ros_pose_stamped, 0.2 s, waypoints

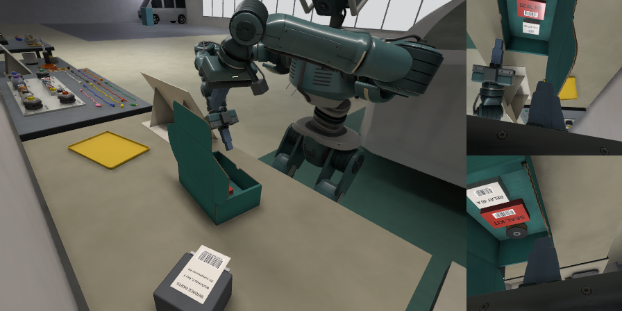R 416 -51 137, 1 57 -82, -100 1 -1, 0. L 548 75 352, 2 -52 -86, 100 -6 7, 0. Base. Camera 857 576 554, -51 -69 -51, -82 58 3
right_pose: {position: {x: 0.4159, y: -0.0506, z: 0.1366}, orientation: {x: -0.672, y: 0.679, z: 0.207, w: 0.213}}
right_gripper: {position: 0.0000}
left_pose: {position: {x: 0.5475, y: 0.0750, z: 0.3524}, orientation: {x: 0.709, y: 0.652, z: -0.173, w: 0.205}}
left_gripper: {position: 0.0000}
base: {forward: 0.0000, left: 0.0000, turn_left: 0.000}

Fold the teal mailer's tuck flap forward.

right_pose: {position: {x: 0.4158, y: -0.0508, z: 0.1366}, orientation: {x: -0.672, y: 0.679, z: 0.207, w: 0.213}}
right_gripper: {position: 0.0003}
left_pose: {position: {x: 0.5672, y: 0.0585, z: 0.3600}, orientation: {x: 0.674, y: 0.677, z: -0.194, w: 0.225}}
base: {forward: 0.0000, left: -0.0002, turn_left: 0.000}
